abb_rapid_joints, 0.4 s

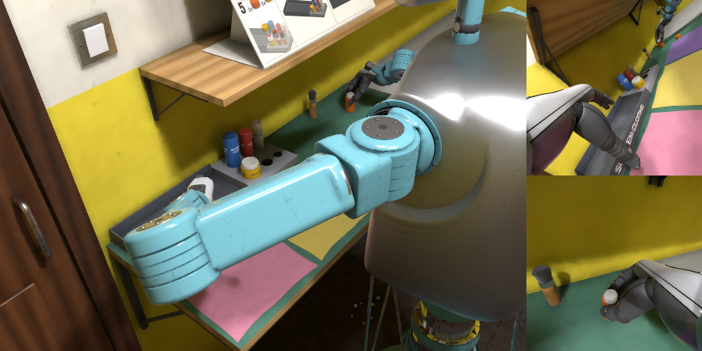R joints 21 60 -30 87 30 -32 90, 559 -459 48, 45 39 -81, 68 -73 3, 25, tips 15 25 125, 21 65 126, 4 66 125. L joints 97 74 -125 117 15 -3 61, 459 244 117, 27 -26 -93, -68 63 -37, 96, tips 15 12 123, 21 -106 124, 4 -106 125. Torso joints 337. Base. Camera -217 738 813, 57 -57 -60, -75 -66 -9
T_ROB_R: MoveAbsJ [21.3,60.3,-29.9,86.6,30.0,-32.4,90.5], vmax, fine, tool0;
T_ROB_R: g_MoveTo 25.2;
T_ROB_R: Set_thumb [15.2,25.4,124.6];
T_ROB_R: Set_index [21.1,65.3,125.6];
T_ROB_R: Set_middle [3.9,66.0,124.9];
T_ROB_L: MoveAbsJ [97.4,74.5,-124.6,116.7,15.1,-3.3,60.7], vmax, fine, tool0;
T_ROB_L: g_MoveTo 96.0;
T_ROB_L: Set_thumb [15.2,12.0,123.1];
T_ROB_L: Set_index [21.2,-105.6,124.2];
T_ROB_L: Set_middle [4.1,-106.2,125.3];
Set_torso [337.0];
Set_base [0.0,0.0,0.0];

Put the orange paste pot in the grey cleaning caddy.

T_ROB_R: MoveAbsJ [21.2,60.9,-29.6,87.5,30.3,-33.0,90.7], vmax, fine, tool0;
T_ROB_R: g_MoveTo 10.1;
T_ROB_R: Set_thumb [16.2,37.0,122.0];
T_ROB_R: Set_index [20.3,57.2,123.6];
T_ROB_R: Set_middle [4.0,63.4,124.0];
Set_base [-0.1,0.1,0.0];
